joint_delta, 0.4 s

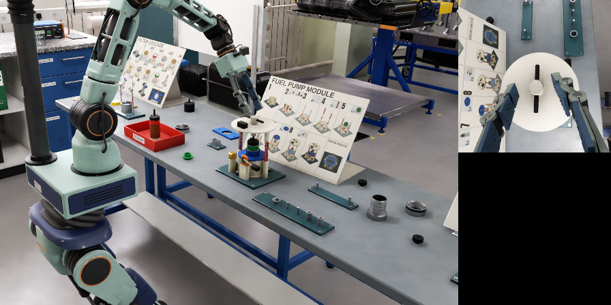R joints 7 17 14 101 -41 63 -80, 531 -111 240, 14 -52 -84, -97 -26 0, 56. Torso joints 348. Base. Camera -539 -1217 725, 61 69 -39, 76 -65 2

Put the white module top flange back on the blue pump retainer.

R482459517424539608449523 B500500500
